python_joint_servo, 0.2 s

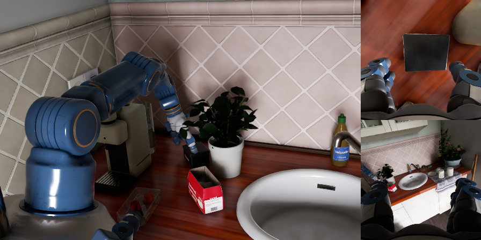R joints 22 21 1 134 80 69 -55, 398 -91 385, 34 94 -7, 90 -35 -25, 115, tips 0 -72 116, 15 70 117, -15 70 117. L joints 90 63 -26 42 49 60 18, -10 798 71, 26 10 -96, 72 -68 13, 102, tips 0 63 117, 15 -62 118, -15 -62 118. Torso joints 341. Camera 625 -461 740, -43 82 -38, 90 43 -8
right.servo_j([0.384, 0.358, 0.012, 2.341, 1.399, 1.206, -0.967])
right.gripper.move(0.115)
right.move_thumb(0.000, -0.072, 0.116)
right.move_index(0.015, 0.070, 0.117)
right.move_middle(-0.015, 0.070, 0.117)
left.servo_j([1.578, 1.104, -0.448, 0.739, 0.858, 1.055, 0.309])
left.gripper.move(0.102)
left.move_thumb(0.000, 0.063, 0.117)
left.move_index(0.015, -0.062, 0.118)
left.move_middle(-0.015, -0.062, 0.118)
torso.move(0.341)

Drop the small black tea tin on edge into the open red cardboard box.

left.servo_j([1.564, 1.102, -0.417, 0.806, 0.892, 0.959, 0.258])
left.gripper.move(0.099)
left.move_thumb(0.000, 0.061, 0.117)
left.move_index(0.015, -0.060, 0.118)
left.move_middle(-0.015, -0.060, 0.118)
